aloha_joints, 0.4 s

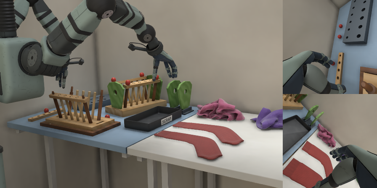R joints 164 49 12 111 39 -7 -42, 503 -358 252, -1 0 -100, 100 0 -1, 81, tips 13 -10 103, 18 89 104, 3 90 105, -11 90 102. L joints 147 -5 19 123 43 -19 63, 424 237 165, -14 0 -99, -44 -90 7, 54, tips 13 -5 104, 20 -71 106, 5 -72 106, -8 -34 55. Torso joints 724. Base. Camera -658 -1449 531, 67 71 -21, 72 -70 -4
[2.557, -0.085, 0.323, 2.145, 0.750, -0.338, 1.103, 0.67, 0.013, -0.005, 0.104, 0.020, -0.071, 0.106, 0.005, -0.072, 0.106, -0.008, -0.034, 0.055, 2.857, 0.863, 0.215, 1.937, 0.672, -0.121, -0.729, 1.00, 0.013, -0.010, 0.103, 0.018, 0.089, 0.104, 0.003, 0.090, 0.105, -0.011, 0.090, 0.102, 0.724, 0.000, 0.000, 0.000]

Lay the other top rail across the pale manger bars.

[2.335, 0.009, 0.177, 2.129, 0.807, -0.260, 1.508, 0.66, 0.013, -0.006, 0.104, 0.020, -0.072, 0.105, 0.005, -0.072, 0.106, -0.008, -0.034, 0.055, 2.859, 0.863, 0.214, 1.938, 0.673, -0.121, -0.729, 1.00, 0.013, -0.010, 0.103, 0.018, 0.089, 0.104, 0.003, 0.090, 0.105, -0.011, 0.090, 0.102, 0.724, 0.000, 0.000, 0.000]
